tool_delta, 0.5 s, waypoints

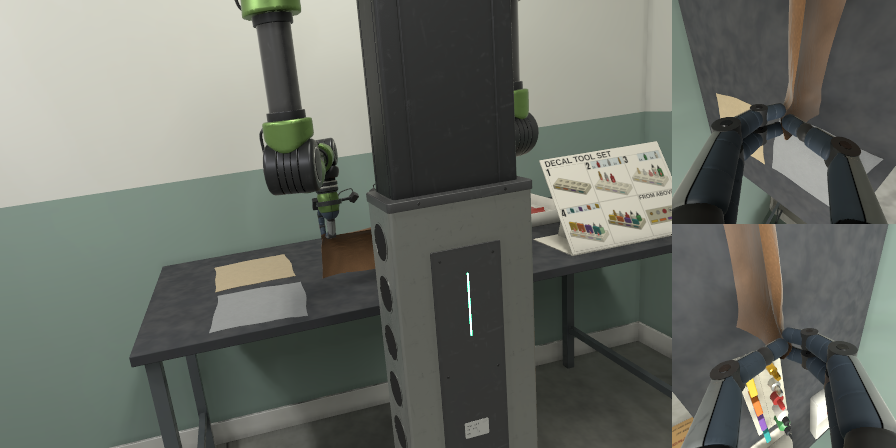R 131 367 1398, -11 86 50, -19 -51 84, 0, tips 0 -4 141, 12 7 144, -12 7 144. L -67 368 1352, -11 86 50, 19 51 -84, 0, tips 0 7 141, 12 -7 145, -12 -6 144. Base. Camera 1331, -3 25 97, 99 12 0

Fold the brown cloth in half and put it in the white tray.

R471569507489500500500t500514492i500486493m500487493 L527431507511500500501t500485492i500515492m500513493 B500500500
